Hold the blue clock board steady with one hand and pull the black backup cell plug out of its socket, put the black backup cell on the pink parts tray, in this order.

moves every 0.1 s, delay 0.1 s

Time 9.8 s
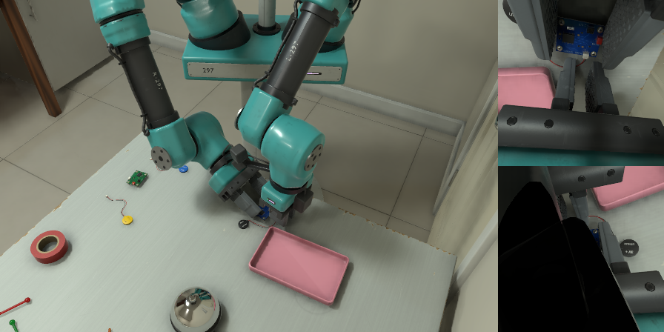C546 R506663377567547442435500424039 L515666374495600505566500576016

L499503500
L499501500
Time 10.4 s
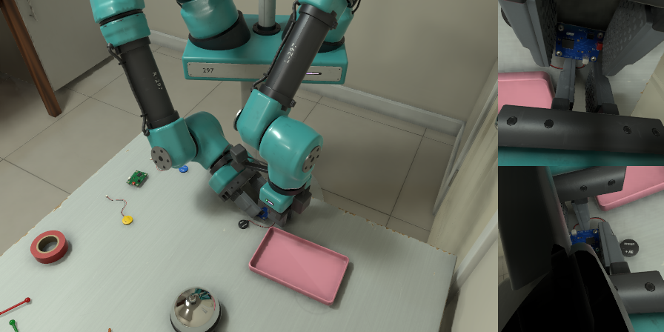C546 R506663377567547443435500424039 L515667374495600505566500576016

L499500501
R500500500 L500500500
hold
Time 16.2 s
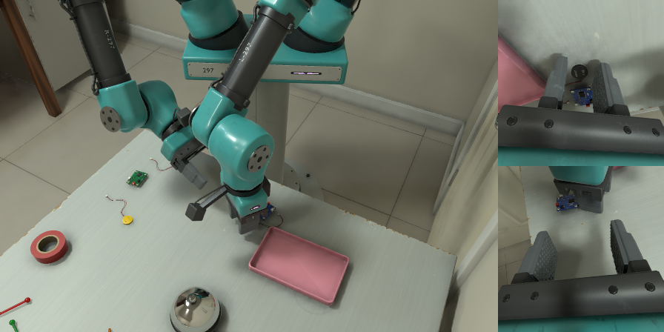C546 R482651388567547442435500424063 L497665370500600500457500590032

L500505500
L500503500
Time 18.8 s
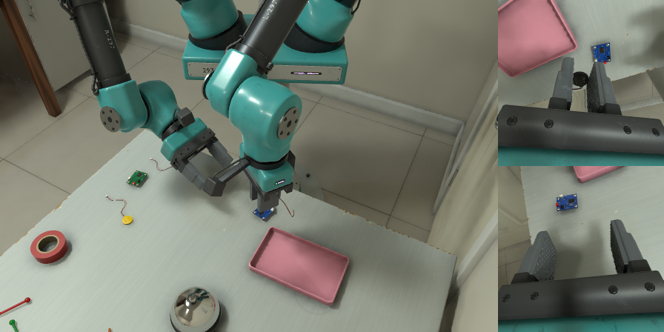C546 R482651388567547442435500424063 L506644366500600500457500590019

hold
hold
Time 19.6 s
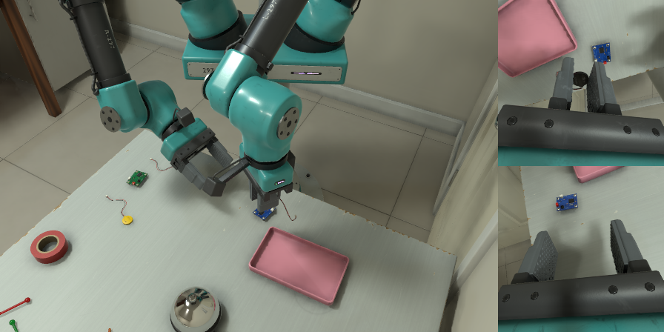C546 R482651388567547442435500424063 L506644366500600500457500590019

hold
hold
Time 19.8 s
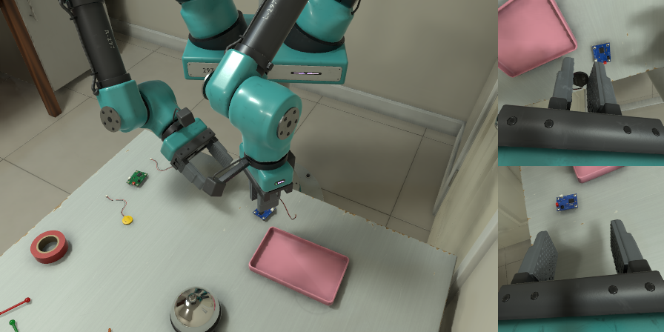C546 R482651388567547442435500424063 L506644366500600500457500590019

hold
hold
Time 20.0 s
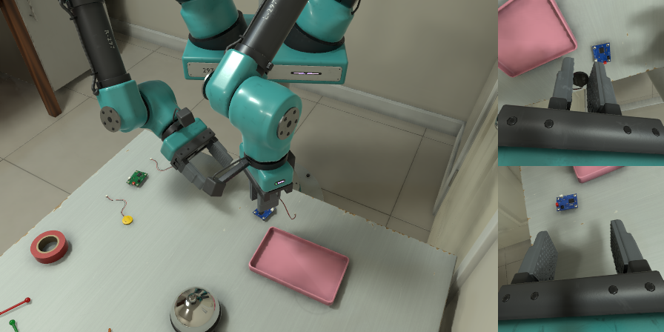C546 R482651388567547442435500424063 L506644366500600500457500590019

hold
hold
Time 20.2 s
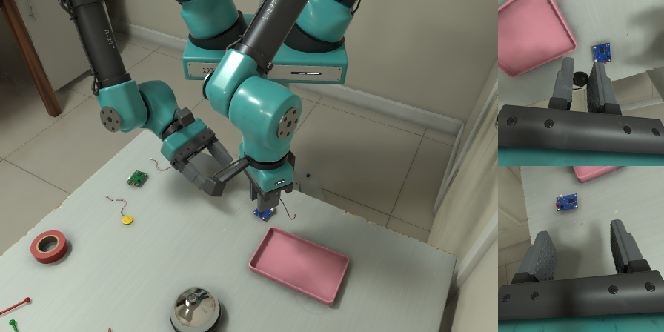C546 R482651388567547442435500424063 L506644366500600500457500590019

hold
L510507484499510500500
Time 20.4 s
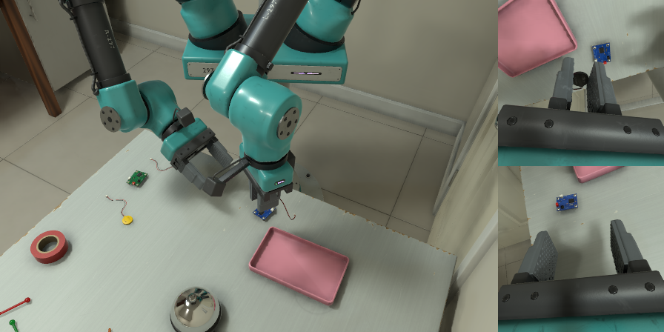C546 R482651388567547442435500424063 L506644366500600500457500590019

L521514468499520500500
L525520462500522500500
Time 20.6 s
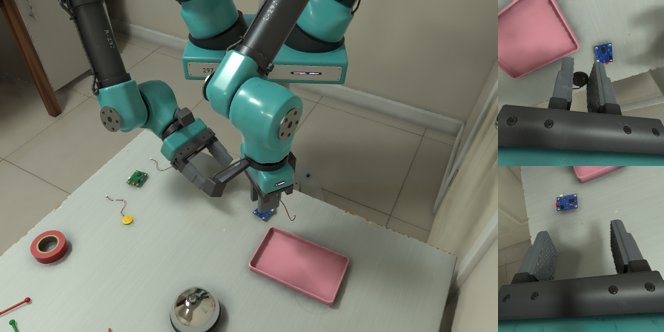C546 R482651388567547442435500424063 L509646361500600500467500594019

L521519467500520499500
L513513480500513499500
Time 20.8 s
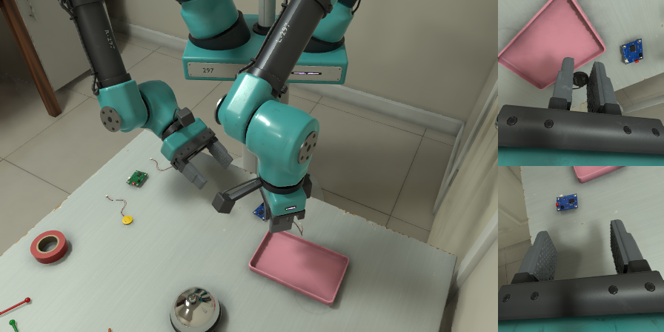C546 R482651388567547442435500424063 L514650353500600500483500598019

hold
hold
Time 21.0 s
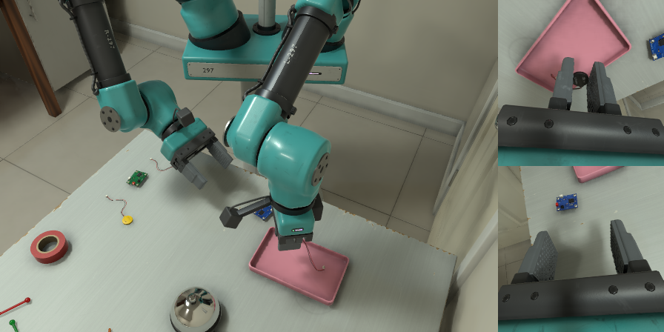C546 R482651388567547442435500424063 L516652349500600500490500600019

hold
hold
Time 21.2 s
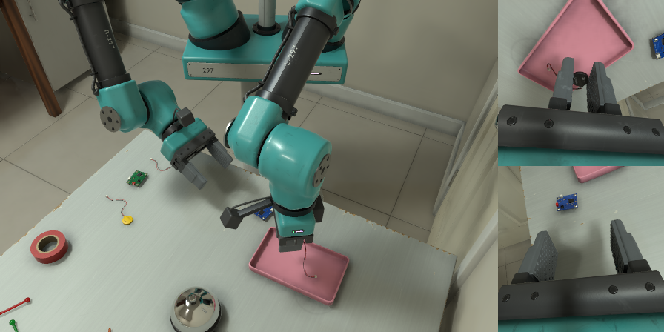C546 R482651388567547442435500424063 L516652350500600500490500600019

hold
hold
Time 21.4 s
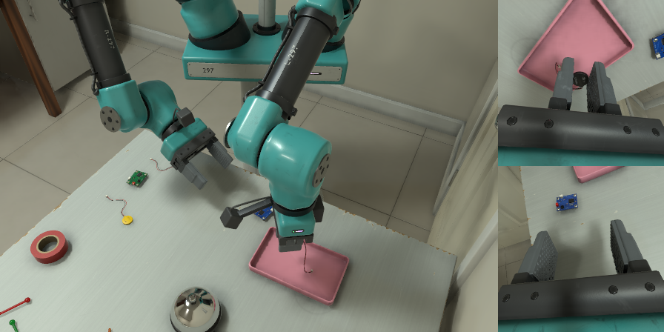C546 R482651388567547442435500424063 L516652350500600500490500600019

hold
hold
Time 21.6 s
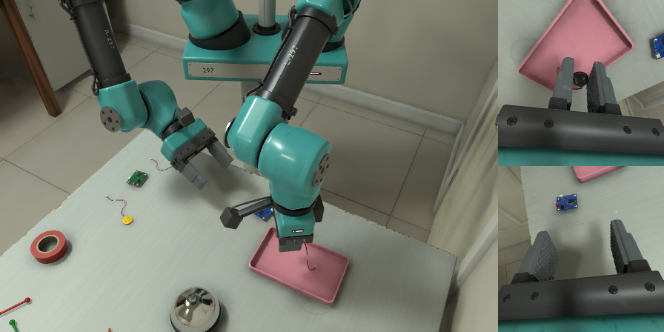C546 R482651388567547442435500424063 L516652350500600500490500600019

hold
hold
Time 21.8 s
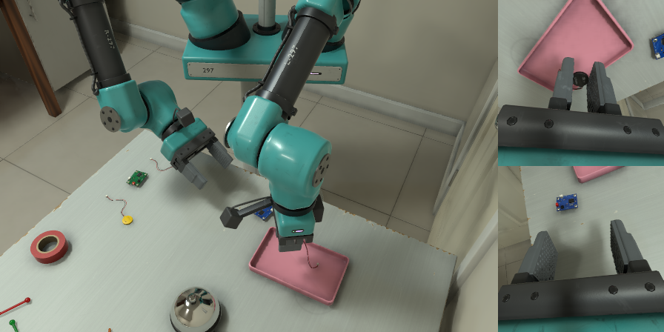C546 R482651388567547442435500424063 L516652350500600500490500600019

hold
hold
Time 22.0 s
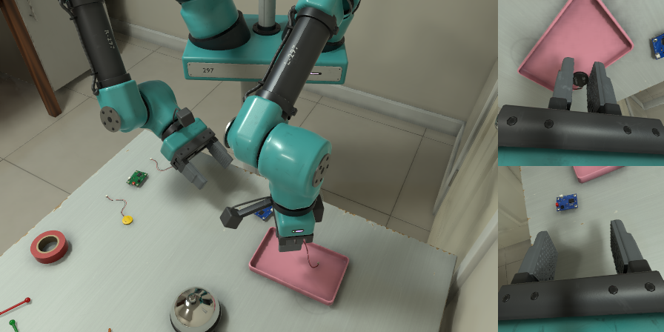C546 R482651388567547442435500424063 L516652350500600500490500600019

hold
hold
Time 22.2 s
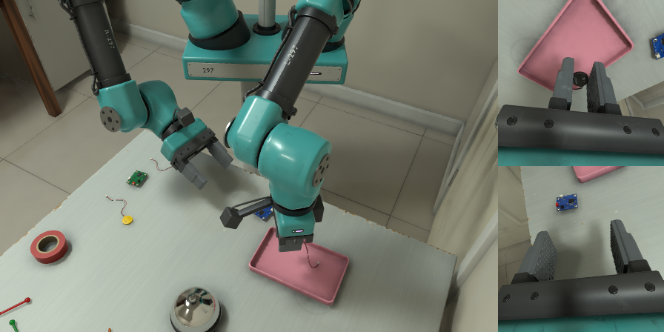C546 R482651388567547442435500424063 L516652350500600500490500600019

hold
hold
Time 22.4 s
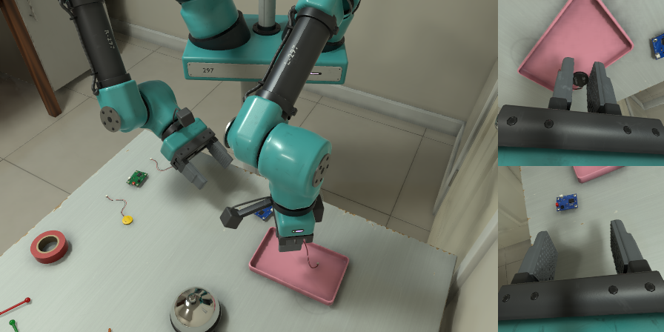C546 R482651388567547442435500424063 L516652350500600500490500600019

hold
L499511501
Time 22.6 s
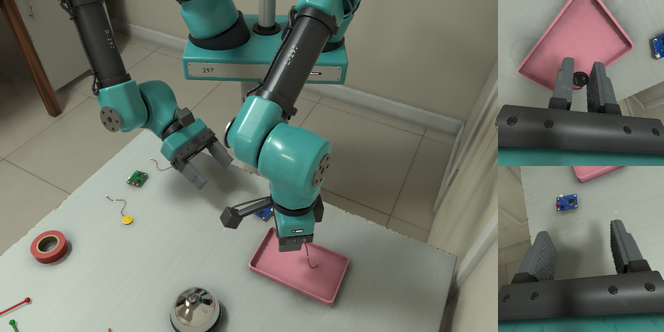C546 R482651388567547442435500424063 L516652350500600500490500600019

L497523501
L496529502
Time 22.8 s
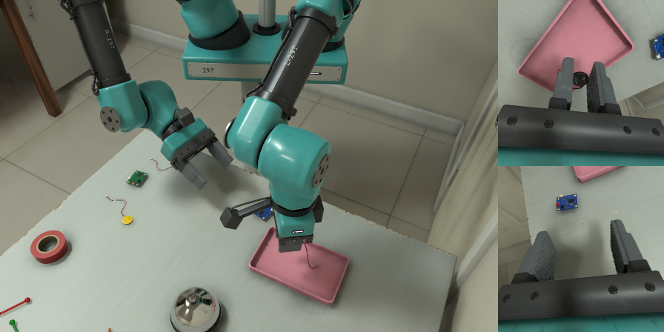C546 R482651388567547442435500424063 L516655350500600500490500600019

L497525502
L499519501
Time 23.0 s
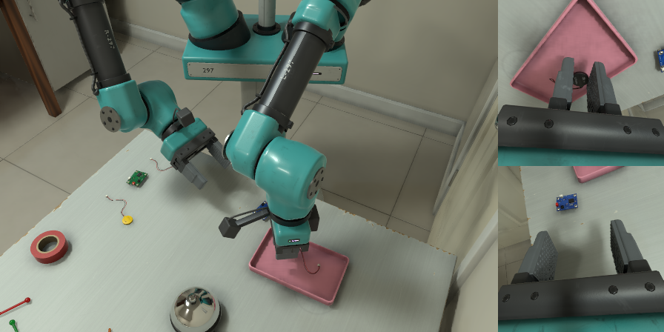C546 R482651388567547442435500424063 L515661350500600500490500600019

L500511500
L500506500
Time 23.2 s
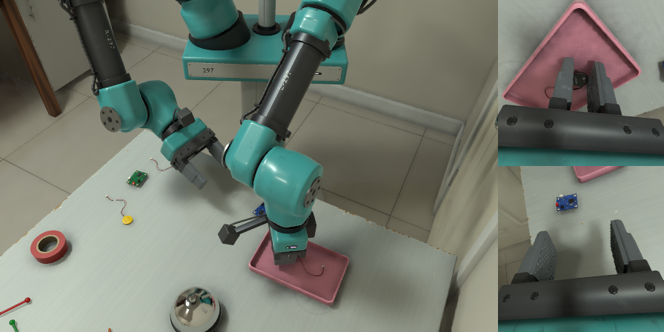C546 R482651388567547442435500424063 L515665350500600500490500600019

L500503500
L500502500
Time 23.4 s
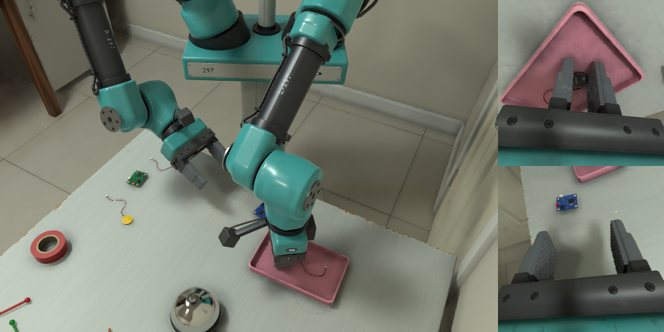C546 R482651388567547442435500424063 L515666350500600500490500600019

hold
hold
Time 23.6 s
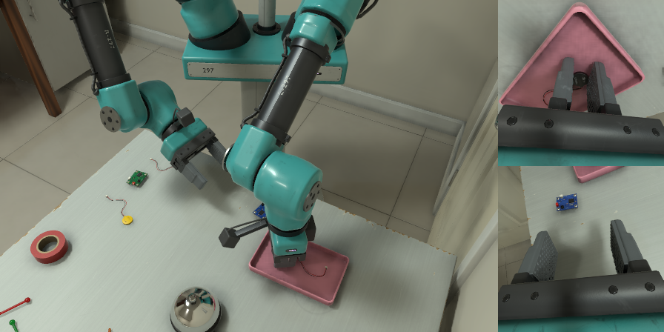C546 R482651388567547442435500424063 L515666350500600500490500600019

hold
L500500500500500501511
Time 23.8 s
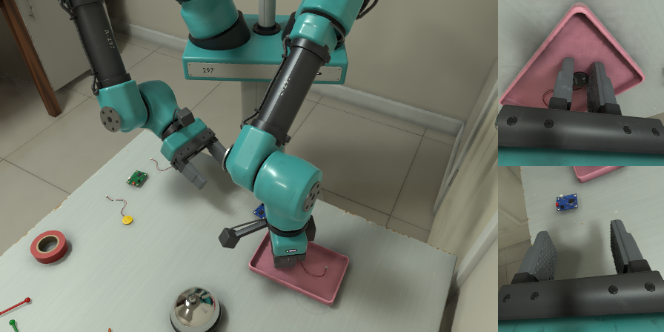C546 R482651388567547442435500424063 L515666350500600500490500600019

hold
hold
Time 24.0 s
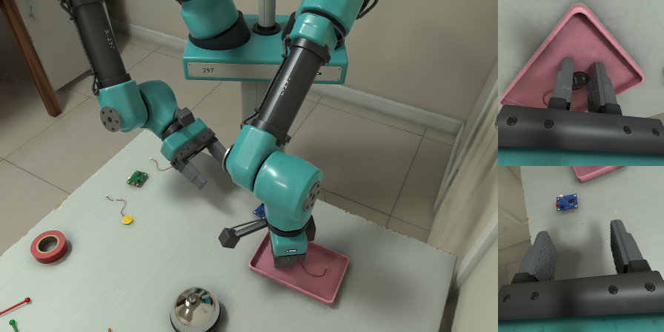C546 R482651388567547442435500424063 L515666350499600500490500600029

hold
L500499500500500500505
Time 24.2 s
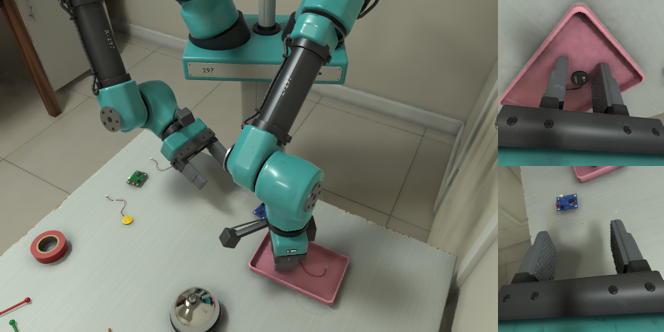C546 R482651388567547442435500424063 L515666350499600500490500600030

L500495500
L500489500500500500507
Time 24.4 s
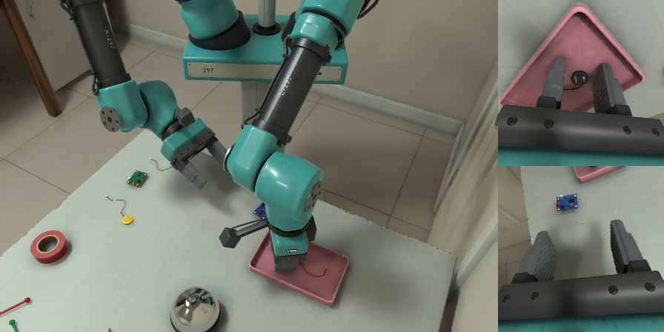C546 R482651388567547442435500424063 L515666350499600500490500600035

L503478500
L506468499500500500503
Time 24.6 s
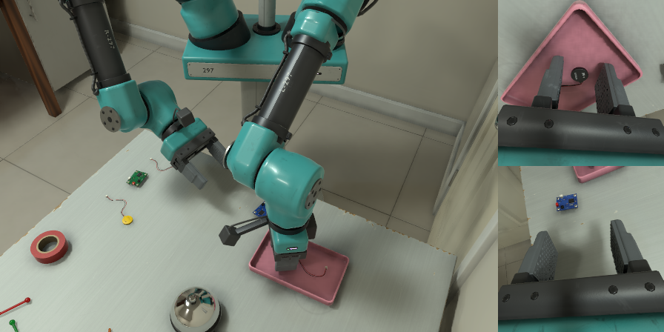C546 R482651388567547442435500424063 L515663350499600500490500600042

L511460499
L515460499
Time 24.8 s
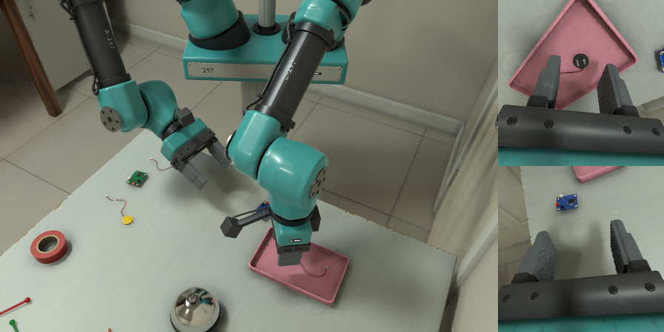C546 R482651388567547442435500424063 L516655350499600500490500600045

L515468499
L511479499
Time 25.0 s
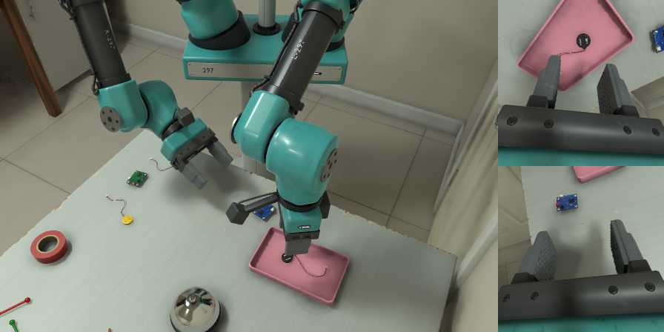C546 R482651388567547442435500424063 L520646350499600500490500600045

L506490499
hold
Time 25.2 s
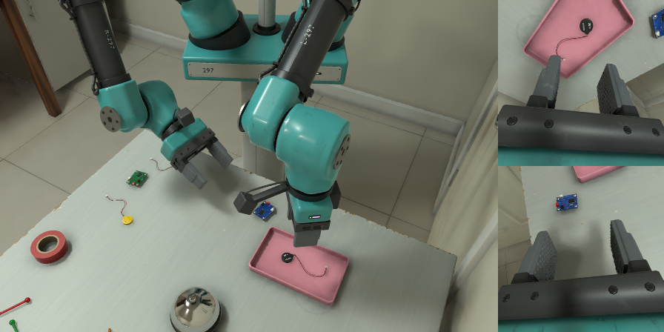C546 R482651388567547442435500424063 L522643350499600500490500600045

hold
hold
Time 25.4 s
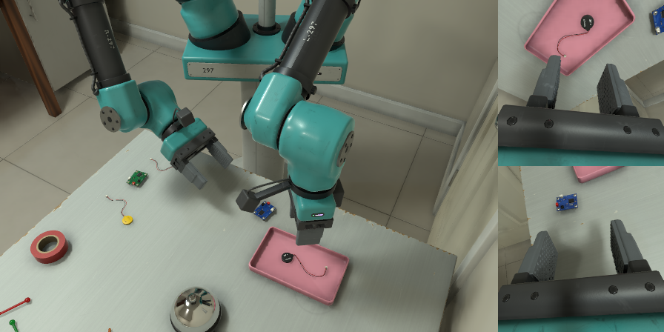C546 R482651388567547442435500424063 L522642350499600500490500600045

hold
hold
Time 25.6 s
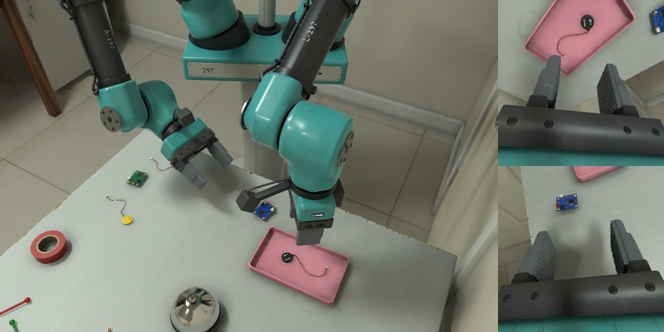C546 R482651388567547442435500424063 L522643350499600500490500600045

hold
hold
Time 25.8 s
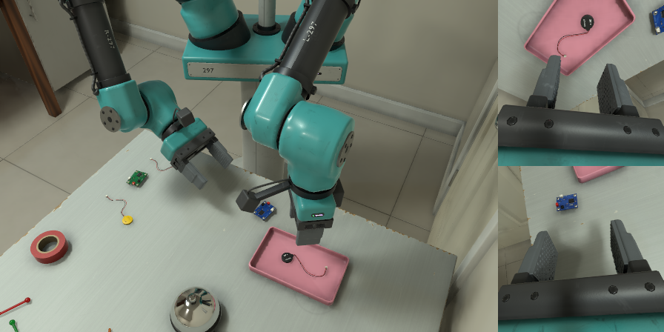C546 R482651388567547442435500424063 L522643350499600500490500600045

hold
hold
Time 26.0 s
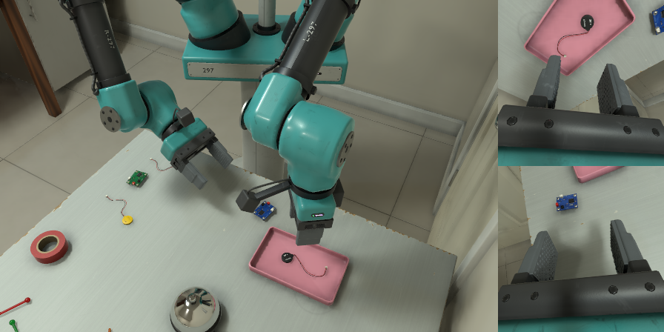C546 R482651388567547442435500424063 L522643350499600500490500600045

done
